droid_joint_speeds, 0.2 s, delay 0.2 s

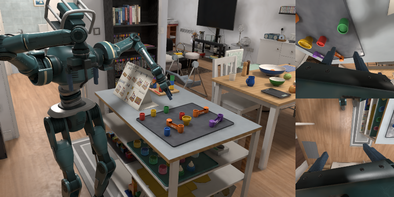R joints 130 39 -106 93 -59 98 -128, 443 -188 431, 0 0 -100, 0 100 0, 110. L joints 56 111 -91 117 50 -40 72, 297 578 125, 37 32 -87, -64 77 1, 56. Torso joints 473. Base. Camera 1341 -721 779, -65 66 -38, 71 70 1

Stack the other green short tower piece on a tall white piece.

[0.00, 0.01, 0.00, 0.01, 0.00, 0.00, 0.00, 0.00, 0.00, -0.11, -0.16, -0.03, -0.29, 0.04, 0.27, 0.49, 0.000, 0.000, 0.000, 0.00]
